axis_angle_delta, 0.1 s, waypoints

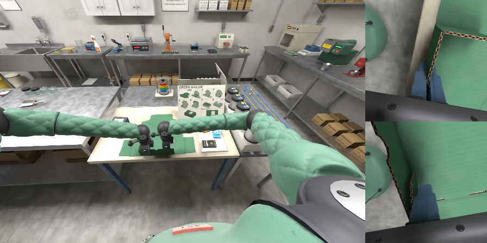R 635 -56 42, 0 0 -100, 98 -21 0, 0. L 640 72 43, 0 0 -100, 98 -21 0, 3. Base. Camera 143 -23 770, 69 -20 -69, -27 -96 0

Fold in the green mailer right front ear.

right position: 1.5 -1.8 0.0; rotation: 0.97 -0.13 0.22 0.8
left position: 0.2 0.0 -0.6; rotation: 0.84 -0.19 0.52 0.5; gripper: 0.0
base: 0.0 0.0 0.0
